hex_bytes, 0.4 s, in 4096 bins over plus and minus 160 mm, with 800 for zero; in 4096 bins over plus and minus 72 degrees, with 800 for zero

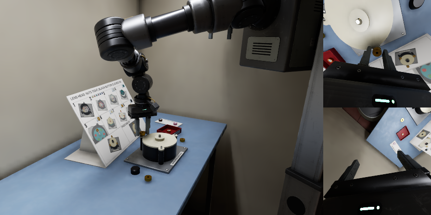R 289 -9 1198, 0 100 0, -88 0 -48, 110. L -72 385 904, 0 100 0, -91 0 -42, 32. Base. Camera 479, 1 29 96, 100 -2 0

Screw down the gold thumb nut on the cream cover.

8008008008008008000008017FA7FF7FD7FD51CFEF800800800
